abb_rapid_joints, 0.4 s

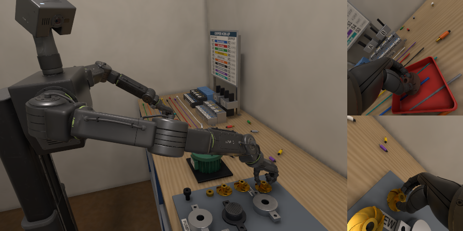R joints 79 23 -111 49 71 -33 45, 705 -204 41, 0 0 -100, 100 0 0, 27, tips 13 19 104, 20 59 105, 5 59 105, -8 34 55, -18 32 50. L joints 89 80 -124 93 64 -21 34, 485 468 49, 0 0 -100, -100 0 0, 13, tips 13 -27 104, 20 -51 105, 5 -54 105, -9 -36 47, -18 -35 43. Torso joints 831. Base. Camera 285 -818 604, 17 91 -37, 97 -22 -9
T_ROB_R: MoveAbsJ [78.5,23.2,-111.0,48.8,70.8,-32.9,45.0], vmax, fine, tool0;
T_ROB_R: g_MoveTo 26.9;
T_ROB_R: Set_thumb [12.8,19.3,104.0];
T_ROB_R: Set_index [20.0,59.0,105.3];
T_ROB_R: Set_middle [5.0,58.6,105.1];
T_ROB_R: Set_ring [-8.1,33.8,55.4];
T_ROB_R: Set_little [-17.9,32.5,49.8];
T_ROB_L: MoveAbsJ [89.0,80.1,-123.7,93.0,63.9,-20.8,33.7], vmax, fine, tool0;
T_ROB_L: g_MoveTo 13.0;
T_ROB_L: Set_thumb [12.7,-26.7,104.3];
T_ROB_L: Set_index [19.9,-51.0,104.9];
T_ROB_L: Set_middle [4.8,-53.7,105.1];
T_ROB_L: Set_ring [-8.6,-35.9,46.7];
T_ROB_L: Set_little [-18.1,-34.7,42.8];
Set_torso [831.3];
Set_base [0.0,0.0,0.0];

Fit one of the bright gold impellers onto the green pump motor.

T_ROB_R: MoveAbsJ [77.6,22.5,-110.7,47.4,70.9,-32.2,44.4], vmax, fine, tool0;
T_ROB_R: g_MoveTo 15.0;
T_ROB_R: Set_thumb [12.8,23.7,104.0];
T_ROB_R: Set_index [20.0,51.3,105.3];
T_ROB_R: Set_middle [4.9,50.3,105.4];
T_ROB_R: Set_ring [-8.2,34.0,55.7];
T_ROB_R: Set_little [-17.8,32.5,49.9];
T_ROB_L: MoveAbsJ [84.9,77.9,-123.4,90.5,59.3,-17.4,38.9], vmax, fine, tool0;
T_ROB_L: g_MoveTo 0.0;
T_ROB_L: Set_thumb [13.6,-40.3,99.9];
T_ROB_L: Set_index [18.9,-45.6,103.0];
T_ROB_L: Set_middle [4.6,-45.1,101.5];
T_ROB_L: Set_ring [-8.9,-35.3,47.2];
T_ROB_L: Set_little [-17.6,-34.2,43.3];
Set_base [0.0,-0.1,0.0];
